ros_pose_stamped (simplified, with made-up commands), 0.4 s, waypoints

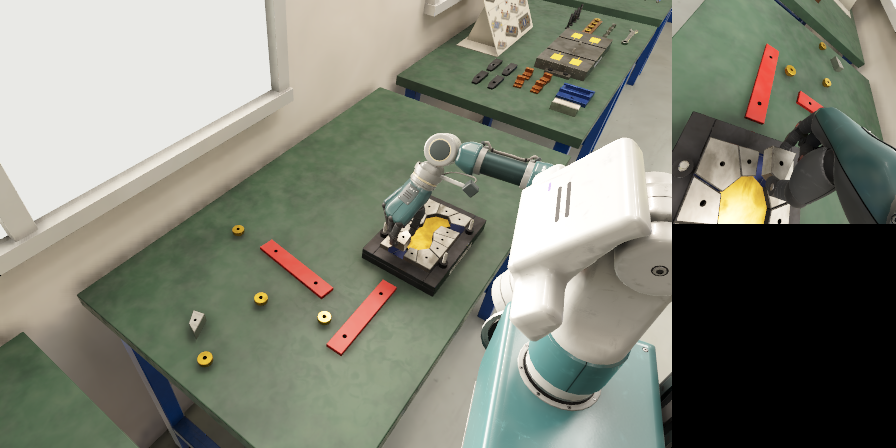R 309 -467 925, 0 -9 -100, 51 86 -8, 22, tips 15 21 124, 15 70 125, 7 45 63, -10 43 56, -22 41 51. Base. Camera 177 309 1696, 26 -67 -69, -92 -38 2
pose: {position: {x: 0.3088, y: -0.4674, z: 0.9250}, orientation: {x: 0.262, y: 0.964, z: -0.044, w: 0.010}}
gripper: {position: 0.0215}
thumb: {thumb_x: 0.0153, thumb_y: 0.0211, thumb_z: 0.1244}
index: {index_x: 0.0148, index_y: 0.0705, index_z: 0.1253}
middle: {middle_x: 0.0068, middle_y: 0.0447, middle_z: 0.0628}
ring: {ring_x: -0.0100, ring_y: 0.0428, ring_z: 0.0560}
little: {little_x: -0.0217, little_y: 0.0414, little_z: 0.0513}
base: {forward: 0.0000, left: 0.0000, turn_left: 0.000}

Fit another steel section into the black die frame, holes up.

pose: {position: {x: 0.3098, y: -0.4665, z: 0.9238}, orientation: {x: 0.266, y: 0.963, z: -0.045, w: 0.010}}
gripper: {position: 0.0063}
thumb: {thumb_x: 0.0163, thumb_y: 0.0430, thumb_z: 0.1184}
index: {index_x: 0.0177, index_y: 0.0499, index_z: 0.1195}
middle: {middle_x: 0.0068, middle_y: 0.0448, middle_z: 0.0627}
ring: {ring_x: -0.0101, ring_y: 0.0430, ring_z: 0.0558}
little: {little_x: -0.0211, little_y: 0.0406, little_z: 0.0515}
base: {forward: 0.0000, left: 0.0001, turn_left: -0.001}
